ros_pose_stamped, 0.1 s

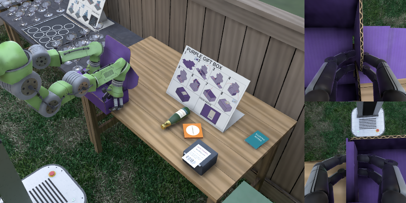R 494 -128 797, -43 -7 -90, -1 100 -7, 6, tips 19 -11 128, 18 11 127, -18 12 127, -18 -10 127. L 542 113 794, -18 8 -98, 5 100 7, 0, tips 19 9 146, 18 -5 143, -18 -6 139, -18 8 140. Base. Camera -180 -1188 2033, 49 53 -69, 73 -68 0
right_pose: {position: {x: 0.4936, y: -0.1279, z: 0.7969}, orientation: {x: -0.002, y: -0.975, z: 0.036, w: 0.219}}
right_gripper: {position: 0.0060}
right_thumb: {thumb_x: 0.0187, thumb_y: -0.0111, thumb_z: 0.1276}
right_index: {index_x: 0.0184, index_y: 0.0109, index_z: 0.1269}
right_middle: {middle_x: -0.0184, middle_y: 0.0116, middle_z: 0.1272}
right_ring: {ring_x: -0.0184, ring_y: -0.0102, ring_z: 0.1270}
left_pose: {position: {x: 0.5417, y: 0.1127, z: 0.7937}, orientation: {x: -0.021, y: -0.995, z: -0.038, w: 0.094}}
left_gripper: {position: 0.0000}
left_thumb: {thumb_x: 0.0186, thumb_y: 0.0085, thumb_z: 0.1464}
left_index: {index_x: 0.0184, index_y: -0.0047, index_z: 0.1435}
left_middle: {middle_x: -0.0184, middle_y: -0.0058, middle_z: 0.1391}
left_ring: {ring_x: -0.0184, ring_y: 0.0076, ring_z: 0.1400}
base: {forward: 0.0000, left: 0.0000, turn_left: 0.000}

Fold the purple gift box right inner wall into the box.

right_pose: {position: {x: 0.4921, y: -0.1293, z: 0.7825}, orientation: {x: -0.003, y: -0.973, z: 0.037, w: 0.227}}
right_gripper: {position: 0.0000}
right_thumb: {thumb_x: 0.0187, thumb_y: -0.0094, thumb_z: 0.1274}
right_index: {index_x: 0.0184, index_y: 0.0073, index_z: 0.1262}
right_middle: {middle_x: -0.0184, middle_y: 0.0068, middle_z: 0.1257}
right_ring: {ring_x: -0.0184, ring_y: -0.0068, ring_z: 0.1261}
left_pose: {position: {x: 0.5366, y: 0.1139, z: 0.7795}, orientation: {x: -0.021, y: -0.993, z: -0.037, w: 0.109}}
left_thumb: {thumb_x: 0.0185, thumb_y: -0.0047, thumb_z: 0.1402}
left_index: {index_x: 0.0184, index_y: 0.0085, index_z: 0.1372}
left_middle: {middle_x: -0.0184, middle_y: 0.0037, middle_z: 0.1367}
left_ring: {ring_x: -0.0184, ring_y: -0.0036, ring_z: 0.1367}
base: {forward: 0.0001, left: 0.0001, turn_left: 0.000}
